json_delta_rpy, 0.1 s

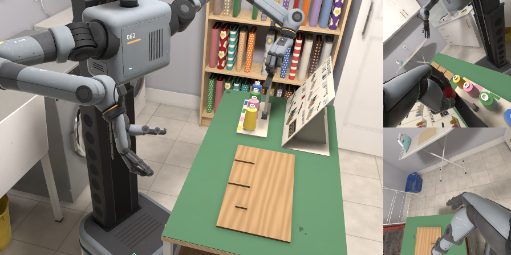R 457 -287 292, 63 62 -45, 26 -73 -64, 96, tips 17 -13 122, 29 106 123, 6 107 125, -18 107 121. L 365 511 255, 1 0 -100, -9 100 0, 22, tips 18 -28 123, 25 -68 124, 6 -65 124, -13 -40 61. Base. Camera 1056 -880 916, -53 66 -54, 76 65 4

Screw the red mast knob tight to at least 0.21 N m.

{"left": {"position": {"x": -0.4, "y": -0.2, "z": 0.0}, "rotation": {"roll": 0.2, "pitch": 0.1, "yaw": -11.3}, "grip": 0.08}}
